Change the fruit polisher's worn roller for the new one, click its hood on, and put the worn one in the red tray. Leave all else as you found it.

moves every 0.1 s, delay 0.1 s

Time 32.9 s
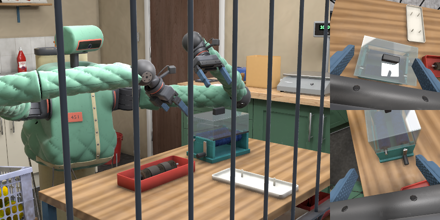C511 R512582658555571544563501422110e361552598 L553562690544571445422500437110e588592805

hold
hold
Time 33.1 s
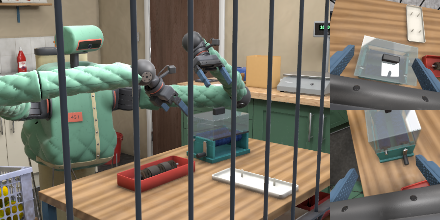C511 R512582658555571544563500422110e361552598 L553562690544571445422500437110e588592805

hold
hold
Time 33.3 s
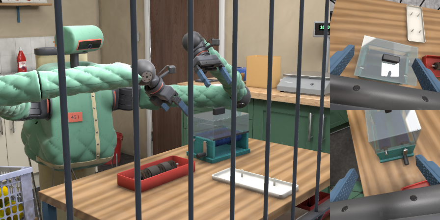C511 R512582659555571544563500422110e361552598 L553562690544571445422500437110e588592805

hold
hold
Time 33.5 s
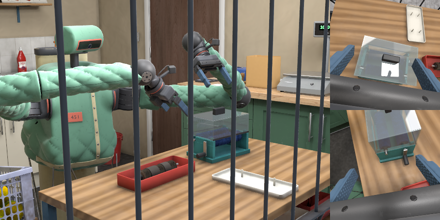C511 R512582658555571544563500422110e361552598 L553562690544571445422500437110e588592805

done
